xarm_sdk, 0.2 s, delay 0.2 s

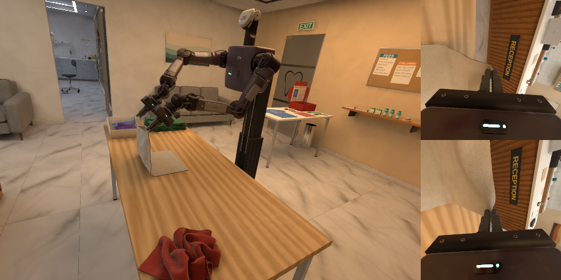R 713 -121 1071, 73 0 -68, 68 1 73, 4. L 713 130 1072, 73 1 -68, 68 0 73, 4. Base. Camera 957 1106 1423, -50 -79 -36, -86 49 11
right.set_servo_cartesian([713.5, -121.2, 1071.0, 133.2, 0.1, 90.3])
right.set_gripper_position(29)
left.set_servo_cartesian([713.1, 129.7, 1072.2, 132.9, -0.1, 90.4])
left.set_gripper_position(29)
base.move(0.0, 0.0, 0.0)

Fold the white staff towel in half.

right.set_servo_cartesian([745.5, -120.8, 1037.5, 133.6, -0.2, 90.3])
right.set_gripper_position(0)
left.set_servo_cartesian([745.1, 130.5, 1038.9, 133.7, -0.2, 89.9])
left.set_gripper_position(9)
